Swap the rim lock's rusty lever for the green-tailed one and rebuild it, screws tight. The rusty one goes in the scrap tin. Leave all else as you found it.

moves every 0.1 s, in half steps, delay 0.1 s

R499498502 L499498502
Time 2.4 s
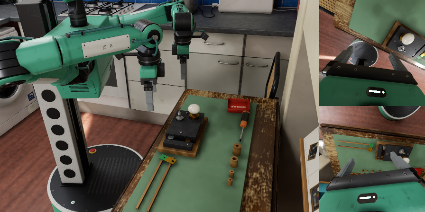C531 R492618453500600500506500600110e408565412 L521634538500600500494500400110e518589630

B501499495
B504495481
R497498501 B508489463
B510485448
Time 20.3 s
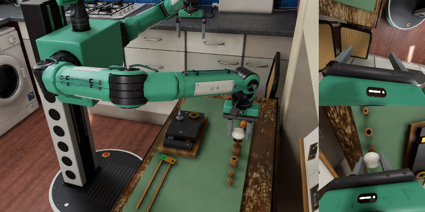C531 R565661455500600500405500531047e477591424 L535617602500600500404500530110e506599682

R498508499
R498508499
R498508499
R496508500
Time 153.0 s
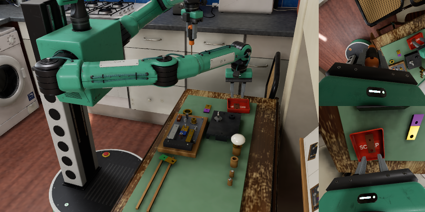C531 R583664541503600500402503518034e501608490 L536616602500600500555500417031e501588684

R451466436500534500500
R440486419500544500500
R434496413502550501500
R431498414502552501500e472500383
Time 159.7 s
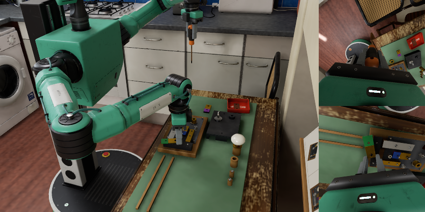C531 R513665462500600500489500599024e447608398 L536616601500600500555500417031e501588684

R512498552498442499500e545500526
R512500552498442499500e545502526
R512498552500440500500e542502527
R512496552500440500500e543498530
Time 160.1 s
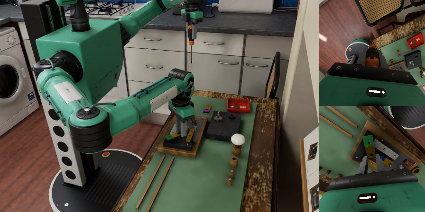C531 R517665473500600500448500586024e457608404 L536616602500600500555500417031e501588684

R511498554500442500500
R511498554501442498500
R512496552501442498500
R511498547500448500500
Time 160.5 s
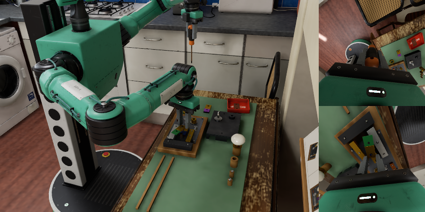C531 R519665483500600500420500560024e464608409 L536616602500600500555500417031e501589684

R506498535500462500500
R503500521500474500500
R501498510
R499498502501496498500
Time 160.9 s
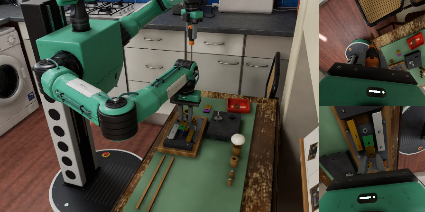C531 R521665491500600500406500533024e470608414 L536616602500600500555500417031e501588684

hold
R497498498500500500500
hold
R498502499
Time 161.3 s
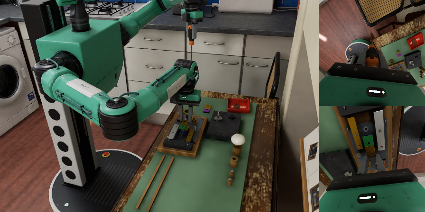C531 R521665492500600501405500531024e470609414 L536616602500600500555500417031e501588684

R498506499497500501500
R498508499
R498506499500498500500
R498508499
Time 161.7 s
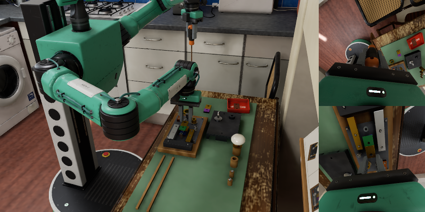C531 R522667492500600500405500531024e470609415 L536616602500600500555500417031e501588684

R498508499500500500500e502498501
R498508499
R498508499
R498510499
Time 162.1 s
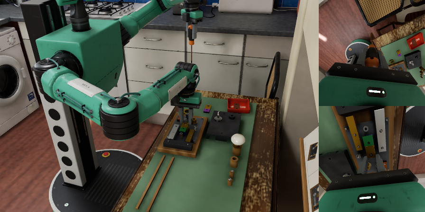C531 R522669492500600500405500531024e470609415 L536616602500600500555500417031e501588684

R498508499
R498508499
R496508500
R496508500
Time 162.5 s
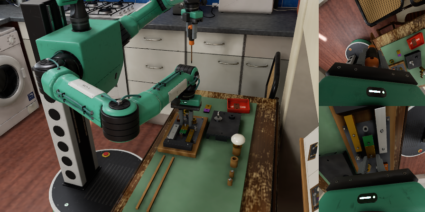C531 R522671492499600500405500531024e470611415 L536616602500600500555500417031e501588684

R498506499
hold
R498498499
hold
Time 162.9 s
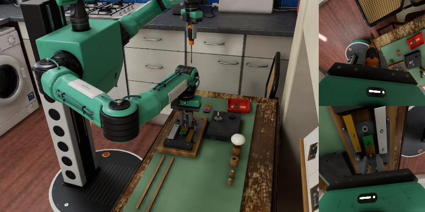C531 R522671492499600500405500531024e471611415 L536616602500600500555500417031e501588684

hold
hold
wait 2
R498498499500500500510
R498498499500500500509
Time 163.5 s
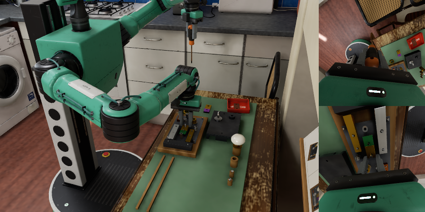C531 R522671492499600500405500531024e470611415 L536616602500600500555500417031e501588684

hold
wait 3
R498490499
R497478501
R502464508
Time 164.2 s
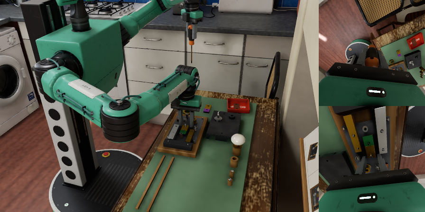C531 R522671492499600500405500531033e471610415 L536616602500600500555500417031e501588684

R512460522
R528470546
R541484571
R550494586
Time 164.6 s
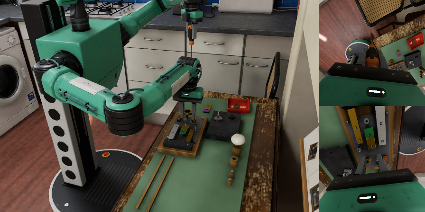C531 R525664497499600500405500531033e475607419 L536616602500600500555500417031e501588684

R554500591501500498500e561500586
R555500592e557496590
R554500594e554500598
R554500594e549504602
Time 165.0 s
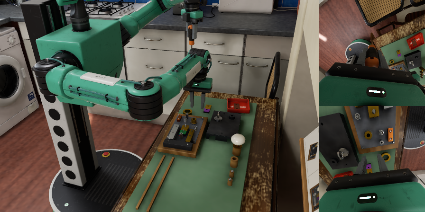C531 R538664519499600500405499531033e491607443 L536616602500600500555500417031e501589684

R554502591e541508599
R547510579e531510589
R538520564e523512576
R523526538
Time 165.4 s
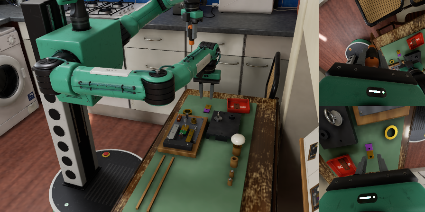C531 R548665535499600500405500531033e497608458 L536616602500600500555500417031e501588684

R509522515
R501512503
hold
hold
